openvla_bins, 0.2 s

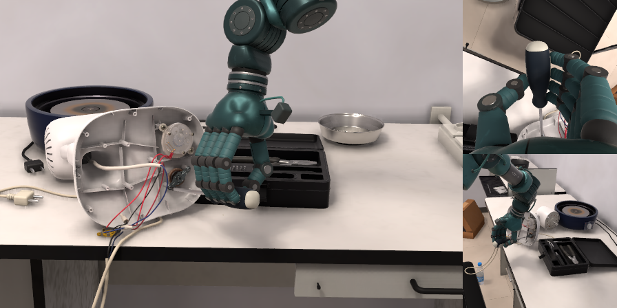R 2 55 1076, -14 99 -3, -82 -13 -56, 24, tips 0 -23 145, 35 19 146, 12 20 146, -12 18 146, -35 16 146. Camera 510, 2 -94 -33

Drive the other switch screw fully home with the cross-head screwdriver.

127 128 128 144 130 106 19 128 128 128 128 128 128 128 128 128 128 128 128 128 128 128
